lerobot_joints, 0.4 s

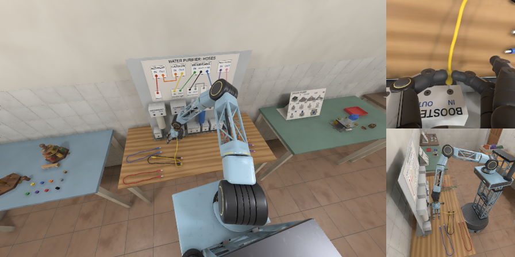R joints 19 74 39 95 -78 31 -20, 756 136 868, 12 9 -99, 8 99 11, 6, tips 0 -18 158, 30 91 178, 0 11 161, -30 90 178. Torso joints 744. Base. Head -16 50. Camera 15 183 1891, 62 -18 -77, -28 -96 0
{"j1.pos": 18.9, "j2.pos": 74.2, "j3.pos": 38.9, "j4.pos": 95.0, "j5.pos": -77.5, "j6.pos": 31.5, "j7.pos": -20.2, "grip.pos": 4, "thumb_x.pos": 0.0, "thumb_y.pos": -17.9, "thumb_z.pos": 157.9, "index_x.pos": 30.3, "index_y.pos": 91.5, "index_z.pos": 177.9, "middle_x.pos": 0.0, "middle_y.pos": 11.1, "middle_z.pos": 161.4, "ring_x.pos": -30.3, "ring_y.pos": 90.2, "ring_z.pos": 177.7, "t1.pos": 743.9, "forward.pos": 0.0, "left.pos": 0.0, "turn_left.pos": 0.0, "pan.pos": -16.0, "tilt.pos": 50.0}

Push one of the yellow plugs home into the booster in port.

{"j1.pos": 23.0, "j2.pos": 77.3, "j3.pos": 42.8, "j4.pos": 92.7, "j5.pos": -73.2, "j6.pos": 30.8, "j7.pos": -28.1, "grip.pos": 0, "thumb_x.pos": 0.0, "thumb_y.pos": -8.8, "thumb_z.pos": 151.9, "index_x.pos": 30.3, "index_y.pos": 93.5, "index_z.pos": 176.9, "middle_x.pos": 0.0, "middle_y.pos": -1.9, "middle_z.pos": 154.3, "ring_x.pos": -30.3, "ring_y.pos": 93.2, "ring_z.pos": 176.7, "t1.pos": 743.9, "forward.pos": 0.1, "left.pos": 0.0, "turn_left.pos": 0.0, "pan.pos": -15.9, "tilt.pos": 50.0}
